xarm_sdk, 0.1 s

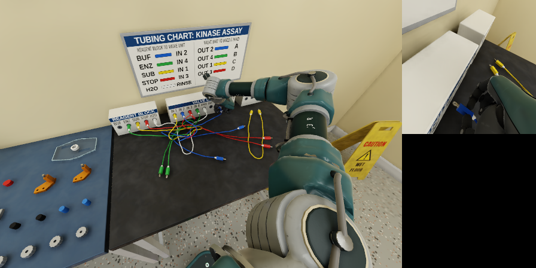R 529 -551 35, 28 -3 -96, -31 -95 -7, 3, tips 18 33 107, 20 57 108, 7 45 63, -10 43 56, -22 42 51. Base. Head -41 46. Camera 114 -58 526, 53 -45 -72, -65 -76 0
arm.set_servo_cartesian([528.8, -551.2, 35.0, -176.1, -16.1, -19.2])
arm.set_gripper_position(23)
arm.move_thumb(18.2, 33.2, 107.1)
arm.move_index(19.7, 56.6, 107.6)
arm.move_middle(6.6, 45.0, 63.2)
arm.move_ring(-10.4, 42.9, 56.4)
arm.move_little(-22.2, 42.1, 51.4)
base.move(0.0, 0.0, 0.0)
head.move(-40.5, 46.1)

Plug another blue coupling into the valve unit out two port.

arm.set_servo_cartesian([531.9, -553.4, 39.1, -176.1, -10.3, -16.5])
arm.set_gripper_position(0)
arm.move_thumb(19.4, 44.2, 100.6)
arm.move_index(20.5, 48.5, 103.3)
arm.move_middle(6.6, 45.0, 63.1)
arm.move_ring(-10.4, 42.9, 55.9)
arm.move_little(-21.7, 41.8, 51.6)
